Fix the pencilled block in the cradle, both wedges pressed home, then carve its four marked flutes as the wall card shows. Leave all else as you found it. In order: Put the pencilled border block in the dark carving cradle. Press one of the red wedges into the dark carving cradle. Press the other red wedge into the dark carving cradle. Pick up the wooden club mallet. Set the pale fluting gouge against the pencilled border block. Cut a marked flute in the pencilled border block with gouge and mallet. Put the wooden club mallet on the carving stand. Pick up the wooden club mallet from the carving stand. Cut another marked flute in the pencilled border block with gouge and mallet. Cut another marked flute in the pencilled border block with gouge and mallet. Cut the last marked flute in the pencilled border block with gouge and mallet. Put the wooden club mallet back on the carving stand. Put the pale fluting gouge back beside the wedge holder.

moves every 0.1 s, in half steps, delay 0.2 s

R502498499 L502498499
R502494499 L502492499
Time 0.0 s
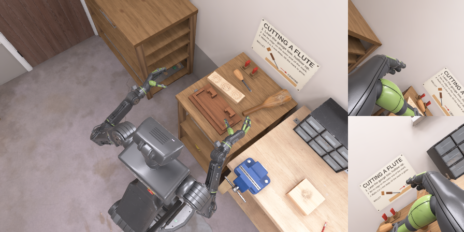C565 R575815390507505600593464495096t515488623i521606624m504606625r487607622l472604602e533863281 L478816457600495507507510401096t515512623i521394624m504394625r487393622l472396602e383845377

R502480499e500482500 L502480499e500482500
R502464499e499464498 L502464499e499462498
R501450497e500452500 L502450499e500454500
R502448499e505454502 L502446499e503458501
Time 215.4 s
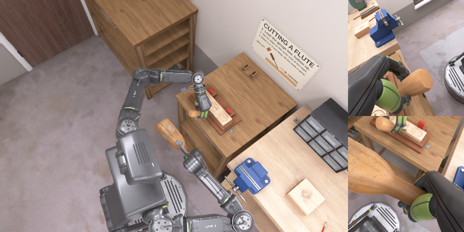C565 R506812336457590500567532567000t513549619i521543622m506535617r489544618l473546608e559778261 L524828404480597484447503585022t504472622i524435624m505434624r490457556l478458551e449779433

L496502500
Lt519456476m494522488
hold
L500496496500500500500t519456476m496523488
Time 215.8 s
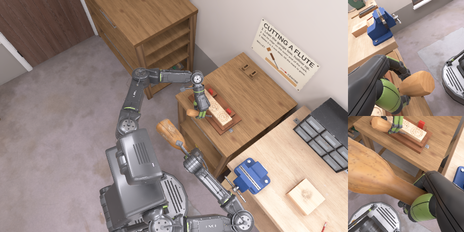C565 R506813336457590500567532567000t513549619i521543622m506535617r489544618l473546608e559778261 L523829405479596484447503585020t504470622i526436624m511435624r490457556l478458551e448779433

Li494524490
hold
Lt508455474i496532486m505518492
Lt500469482
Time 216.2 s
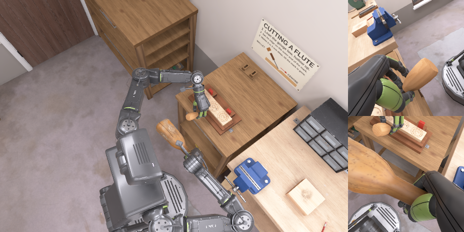C565 R506813336457590500567532567000t513549619i521543622m506535617r489544618l473546608e559778261 L523829405479596484447503585011t518465622i522433624m501445620r490457556l478458551e449779433

Lt500478488i500532486m501503501
Lt499481490i499536484m500501502
Lt498480489i499537483m500502500
Lt498478488i497539482m500504499
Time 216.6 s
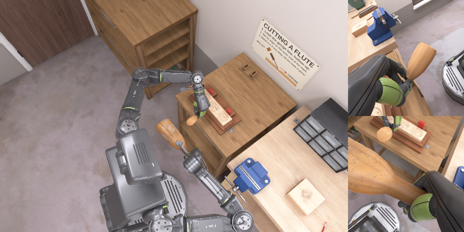C565 R506813336457590500567532567000t513549619i521543622m506535617r489544618l473546608e559778261 L523829405479596484447503585000t522448616i521432626m505460614r490457556l478458551e449779433

L503496496t499483491i497533486m500501500
L512494496499500498500t502489495i497528489m500497503
L523494497499498494500t502493497i496526490m500495504
L536492499500498491500t502495499i493523491m500494504
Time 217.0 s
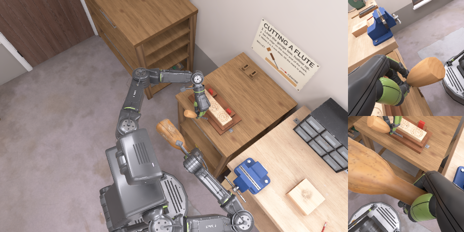C565 R506813336457590500567532567000t513549619i521543622m506535617r489544618l473546608e559778261 L523829405479596484447503585000t516450618i524435626m505462615r490457556l478458551e449779433

L547492499500498487500t503490495i492515495m500494504
L561490499500498484500t503490495i496516494m500493504
L564490497500498484500t502492496e544502490
L563492491500498484500t501494497m501493504
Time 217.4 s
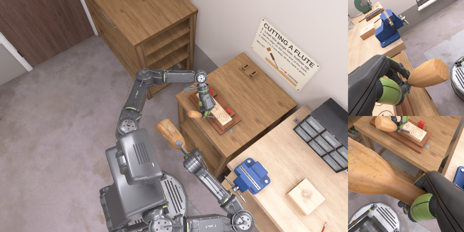C565 R506813336457590500567532567000t513549619i521543622m506535617r489544618l473546608e559778261 L533828405487598482446508584000t515450619i525435627m505460617r490457556l478458551e453781432

L560498481499498482500i496518494
L562502471499498480500t500495498
L561506461499498480500i496517494
L560510452499498480500
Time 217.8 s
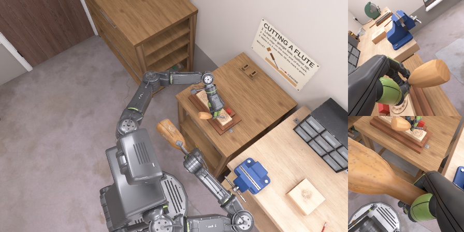C565 R506813336457590500567532567000t513549619i521543622m506535617r489544618l473546608e559778261 L547828403499598482447515583000t516450619i525435627m505459617r490457556l478458551e462782430

L557512449499498480500
L555512450499496480500t499496498e533518482
L555512450499496480500e533516480
L557512449500498479500
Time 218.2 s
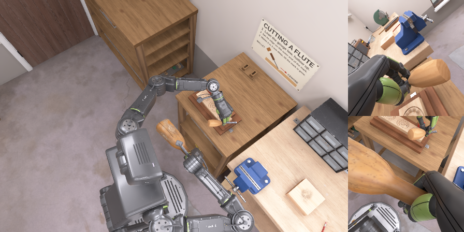C565 R506813336457590500567532567000t513549619i521543622m506535617r489544618l473546608e559778261 L561831393513597480448524582000t516450619i525435627m505459617r490457556l478458551e469787426

L554516453501498481500t498496498i497516495
L548522458499498482500
L537530471499498485500
L525536482499498489500t497496498m501493504
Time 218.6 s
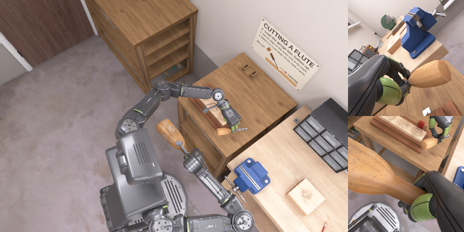C565 R506813336457590500567532567000t513549619i521543622m506535617r489544618l473546608e559777261 L573835383527594480451531581000t516450619i525435627m505459617r490457556l478458551e476791421

L518540491500498491500
L513546495500498491500
L512546498500498491500t496497498
L510540497501500493500
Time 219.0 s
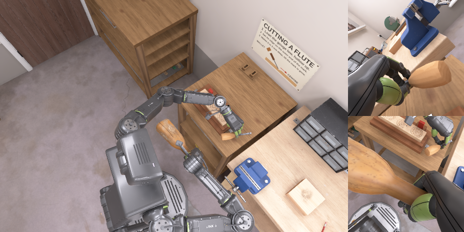C565 R506813336457590500567532567000t513549619i521543622m506535617r489544618l473546608e559777262 L579843380535592480452536580000t516450619i526435627m505459617r490457556l478458551e479797416

L508528498502500495500t495495498i497517495m500495504
L504520498
L501508497499498498500
Lt495494497
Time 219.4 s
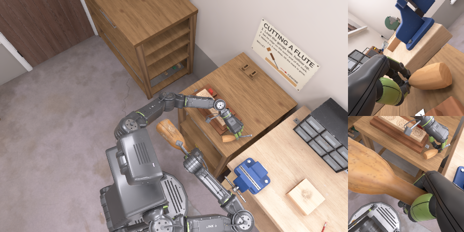C565 R506813336457590500567532567000t513549619i521543622m506535617r489544618l473546608e559777262 L582852380539590480454538580000t515450619i526436627m505459617r490457556l478458551e481804412

L497498499m500495503
hold
hold
hold
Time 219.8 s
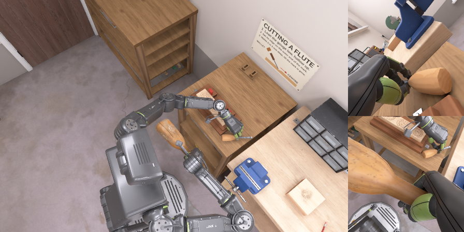C565 R506812336457590500567532567000t513549619i521543622m506535617r489544618l473546608e559777262 L582853380540589480453539580000t515450619i527436627m505460617r490457556l478458551e481805411

L498494496500498500500e502494504
L498494496500492500500e496494509
L496492497502484499500e487494514
L495492498502478499500
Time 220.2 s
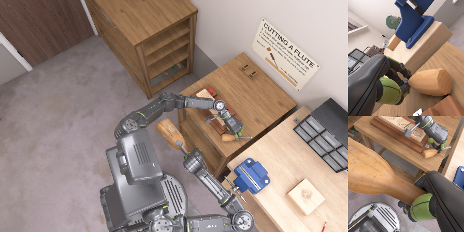C565 R506813336457590500567532567000t513549619i521543622m506535617r489544618l473546608e559778262 L582853380540589480452539579000t515450619i527436627m505460617r490457556l478458551e481804411

L493492499500472500500
L492494498500468500500
L494494497500468500500
L495494498500470500500
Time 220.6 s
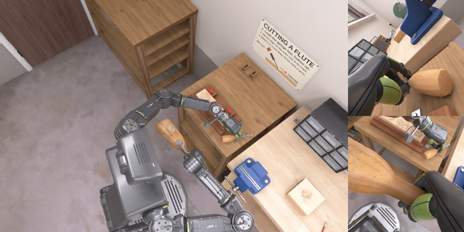C565 R506813336457590500567532567000t513549619i521543622m506535617r489544618l473546608e559777262 L581852381543590488439538569000t515450619i527436627m505460617r490457556l478458551e476803415

L495496498500474500500t494494498i496515496
L494494494499480498500
L493496490497484499500t503492497i495517495m500496504
L493498495498482501500t503491496
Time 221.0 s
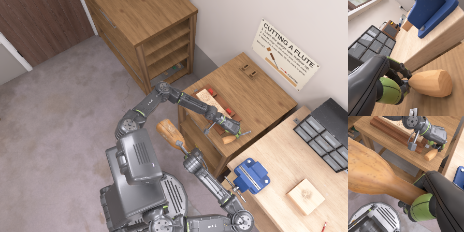C565 R506813336457590500567532567000t513549619i521543622m506535617r489544618l473546608e559777262 L581852381544590498426538556000t514449620i528436627m505459617r490457556l478458551e475794420

L493502499501478502500t500492496m500497503
L496504500500476500500
L496506500500482500500
L498506501502488499500
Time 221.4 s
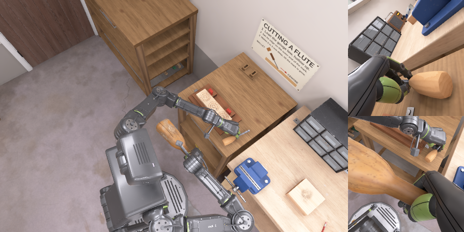C565 R506813336457590500567532567000t513549619i521543622m506535617r489544618l473546608e559777261 L579852381544590503419538544000t515449620i528436627m505459618r490457556l478458551e471802419

L499506498502494499500
L498504496
hold
hold
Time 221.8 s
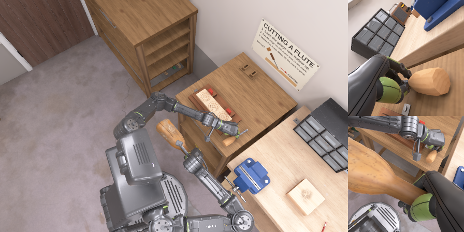C565 R506813336457590500567532567000t513549619i521543622m506535617r489544618l473546608e559777261 L579854381544590507416538538000t515449620i528436627m505459618r490457556l478458551e468810415

hold
hold
L497498499
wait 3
L497500499494498497500
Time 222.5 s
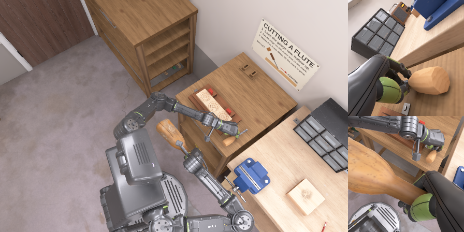C565 R506813336457590500567532567000t513549619i521543622m506535617r489544618l473546608e559777261 L579854382544590507416538538000t515449620i528436627m505459618r490457556l478458551e468810415

L496500500489498492500
L494502501486498491500t499493497
L496500500487500493500
L497500499491500496500
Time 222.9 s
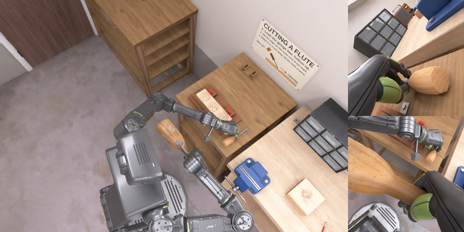C565 R506813336457590500567532567000t513549619i521543622m506535617r489544618l473546608e559777261 L579855382547588503417543535000t515449620i528436627m505459618r490457556l478458551e466811415

Lt499494498i496513497m500498502
Lt500498499i499504499m500499501
Lt500501500i500499500m500499500
Lt500503500i500497499m500496500
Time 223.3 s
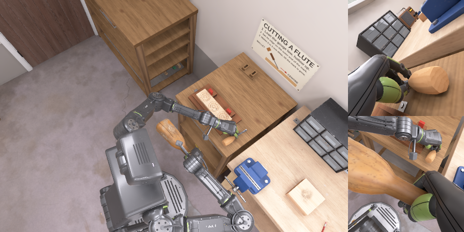C565 R506813336457590500567532567000t513549619i521543622m506535617r489544618l473546608e559777261 L579855382549587498418547532000t515450621i528436628m505460618r490457556l478458551e465811415

Lt499506500i499496499m500494501
Lt499517503i499494498m500480505r500502503l501502502
Lt498520504i497496498m500478507r500501503l501503503
Lt498518504i496501499m501481506r500502506l500502505
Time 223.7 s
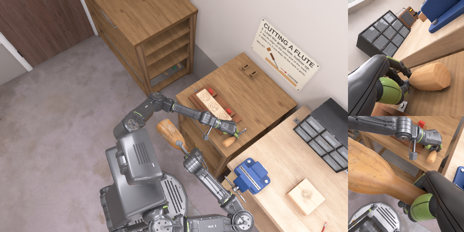C565 R506813336457590500567532567000t513549619i521543622m506535617r489544618l473546608e559777261 L579855382549587498418547532000t517451620i528431627m505457617r490457556l478458551e465811415

Lt499510502i497504500m501491503r500500504
Lt500510502r500500502l501500503
Lt500511502r500500502l501500502
L497502499t500512502i500501500m500499500r500500502
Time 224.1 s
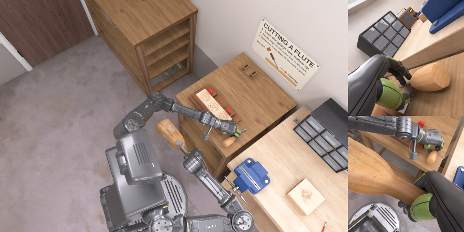C565 R506812336457590500567532567000t513549619i521543622m506535617r489544618l473546608e559777261 L579855382549587498418547532019t515467623i524431626m506434625r490459562l478461557e465811415

L497502499t500512502r500500502l500500502
Lt500513502r500500502
L496502500
L496500500t500512502r500501501
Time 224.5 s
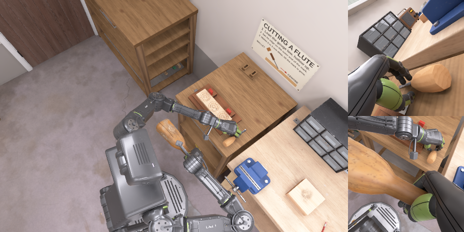C565 R506813336457590500567532567000t513549619i521543622m506535617r489544618l473546608e559777261 L579854382549587498418547532022t515470624i524432626m506433625r490459564l479461559e465811415

L496498500t500512502r500501501
L497494499t500511501
L497488499
L497478499
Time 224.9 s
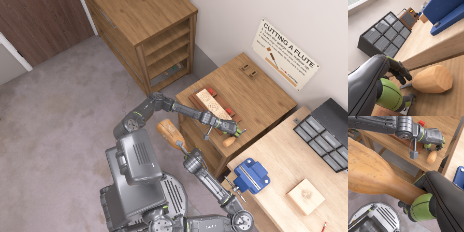C565 R506813336457590500567532567000t513549619i521543622m506535617r489544618l473546608e559777261 L579853382549587498418547532028t515475625i524432626m506433625r490460566l478461559e465811416

L496470497t500507500i500493500m500493501
L498470496t500508499i500485500m500485500
L498474496502502499500t500505499
L497476495504506503500
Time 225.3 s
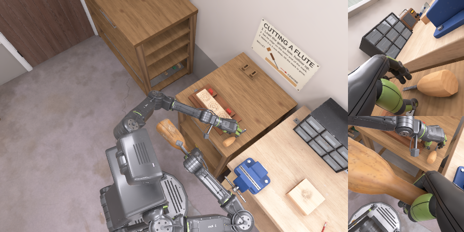C565 R506813336457590500567532567000t513549619i521543622m506535617r489544618l473546608e559777261 L579849382549587498418547532042t515485625i524428626m506429626r490460566l478461559e465809417

L495476491506510506500
L493476488507518510500e526434527
L490480485509524513500
L487484489511528517500
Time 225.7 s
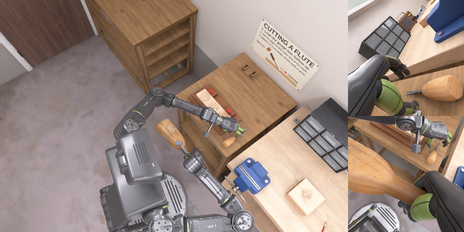C565 R506813336457590500567532567000t513549619i521543622m506535617r489544618l473546608e559777261 L578845381546589498418543538056t515489624i524418626m506418625r490460566l478461559e466804419

L486488487512528518500
L487488484514530517500
L485490481514532517500
L485488481511532517500
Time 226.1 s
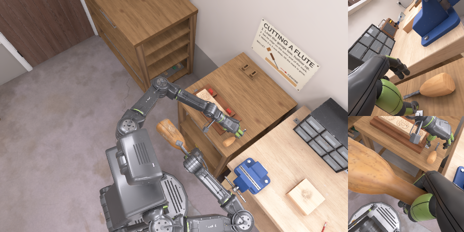C565 R506812336457590500567532567000t513549619i521543622m506535617r489544618l473546608e559778262 L575842379535594498424530557057t515489624i524418626m506418625r490460566l478461559e473788424

L486488483511530517500
L487488480511530517500
L486490483514530517500
L487490484513528516500
